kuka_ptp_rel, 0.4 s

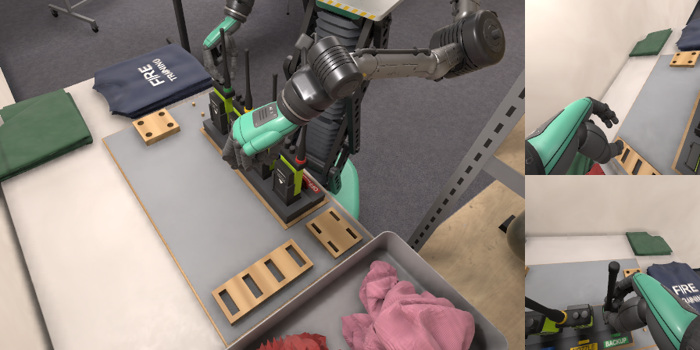R joints 3 38 -40 135 0 -88 107, 360 -103 234, 21 44 -87, 72 -67 -17, 11, tips 14 33 125, 25 59 126, 5 59 125, -10 42 56, -22 42 51. L joints 48 33 -35 79 64 -73 -23, 581 177 313, 0 -2 -100, -70 71 -1, 30, tips 15 -24 124, 24 -69 126, 7 -69 125, -10 -40 66, -22 -39 59. Torso joints 454. Base. Camera 888 441 786, -48 -39 -79, -63 78 0

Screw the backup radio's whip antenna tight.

R: PTP_REL {A1 0.04, A2 -3.67, A3 -1.34, A4 -0.74, A5 -4.76, A6 -5.25, A7 4.51}
R: GRIP(18.2)
R: SET_thumb({thumb_x -0.7, thumb_y -8.7, thumb_z 1.3})
R: SET_index({index_x 0.0, index_y 6.5, index_z 0.8})
R: SET_middle({middle_x 0.0, middle_y 7.2, middle_z 1.1})
L: PTP_REL {A1 -0.12, A2 0.10, A3 0.02, A4 0.31, A5 -0.04, A6 0.00, A7 0.15}
